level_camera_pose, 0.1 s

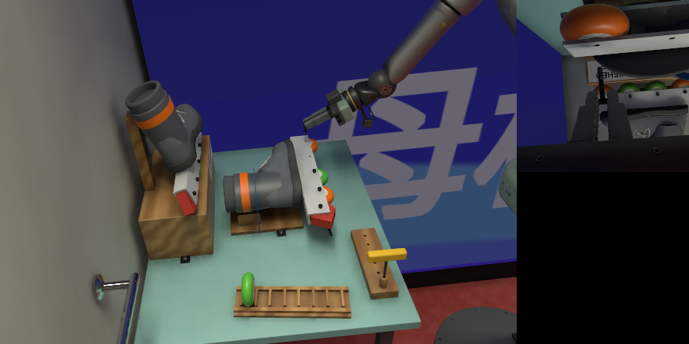R 93 660 1136, -89 44 -6, 6 0 -100, 9. Base. Camera 833, -4 58 81, 100 7 0
R523665534411544494506500400009 B500500500

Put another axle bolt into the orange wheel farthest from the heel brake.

R523667534411545495506500400000
